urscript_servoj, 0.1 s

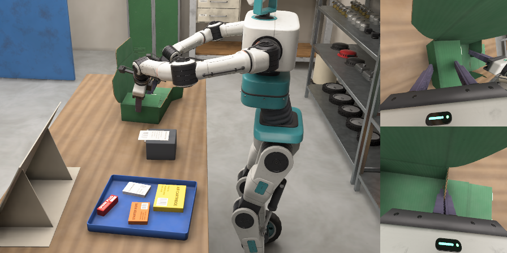R joints 72 35 -90 88 -129 66 -117, 602 -173 19, 45 -1 -89, -2 -100 0, 2. L joints 86 35 -99 85 -79 47 -133, 571 63 92, 21 -51 -83, 0 -85 52, 70. Torso joints 386. Base. Camera 58 1769 868, 15 -88 -45, -98 -18 2
servoj([1.2530, 0.6058, -1.5622, 1.5444, -2.2467, 1.1558, -2.0387]) # right
rq_move(251) # right
servoj([1.4992, 0.6194, -1.7269, 1.4761, -1.3721, 0.8248, -2.3267]) # left
rq_move(116) # left
set_torso([0.386])
set_base([0.000, 0.000, 0.0000])

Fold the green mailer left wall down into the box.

servoj([1.2439, 0.6035, -1.5668, 1.5395, -2.2580, 1.1436, -2.0317]) # right
rq_move(255) # right
servoj([1.5680, 0.5100, -1.8032, 1.4466, -1.4773, 0.9102, -2.1921]) # left
set_base([0.000, 0.000, 0.0003])
